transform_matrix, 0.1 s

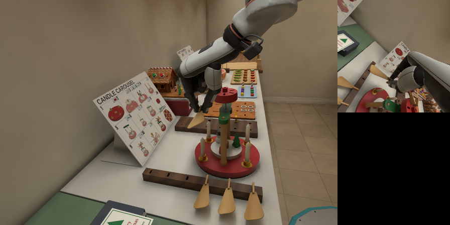R 693 -27 259, -2 -23 -97, 91 -40 8, 0, tips 21 54 177, 24 75 179, 9 63 89, -14 60 80, -31 59 72. Base. Camera 767 499 485, 3 -91 -41, -100 1 -10
matrix: 0.405 0.914 -0.016 0.693 0.887 -0.398 -0.233 -0.027 -0.220 0.080 -0.972 0.259; gripper: 0.000; thumb: 0.021 0.054 0.177; index: 0.024 0.075 0.179; middle: 0.009 0.063 0.089; ring: -0.014 0.060 0.080; little: -0.031 0.059 0.072
base: 0.000 0.000 0.000

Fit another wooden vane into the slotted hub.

matrix: 0.412 0.911 -0.023 0.663 0.885 -0.406 -0.226 -0.048 -0.215 0.073 -0.974 0.297; thumb: 0.023 0.070 0.172; index: 0.026 0.058 0.173; ring: -0.014 0.062 0.079; little: -0.030 0.059 0.072
